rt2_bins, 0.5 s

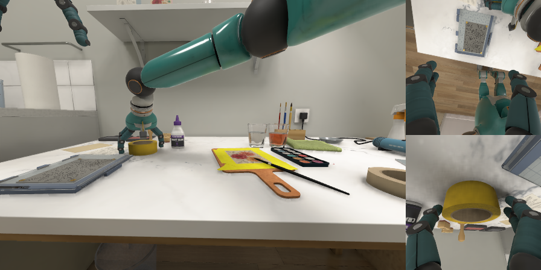R 689 136 775, 54 19 -82, -34 94 0, 115, tips 0 -66 146, 12 65 147, -12 66 147. L 470 237 1023, 0 0 -100, 0 -100 0, 126, tips 0 75 145, 12 -74 147, -12 -74 147. Camera 178 -13 885, 98 -14 -14, -14 -99 0

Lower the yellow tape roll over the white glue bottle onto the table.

0 128 128 127 128 128 128 47 128 132 127 128 123 128 128 123 128 128 128 128 128 128 128 0 128 128 128 128 128 128 128 128 128
